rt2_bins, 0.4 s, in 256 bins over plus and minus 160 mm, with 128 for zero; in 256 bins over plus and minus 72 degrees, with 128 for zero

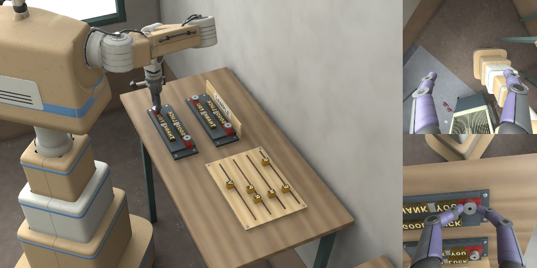R 288 -269 40, 0 0 -100, 84 55 0, 20, tips 0 -19 146, 0 18 146. L 347 299 275, 0 0 -100, 0 -100 0, 126, tips 0 75 146, 0 -74 147. Base. Camera -1051 -837 1239, 70 21 -68, 28 -96 0

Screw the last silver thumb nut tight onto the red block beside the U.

0 127 128 128 128 128 68 245 128 128 128 128 128 128 128 128 128 128 128 128 0 128 128 128 128 128 128 128 128 128
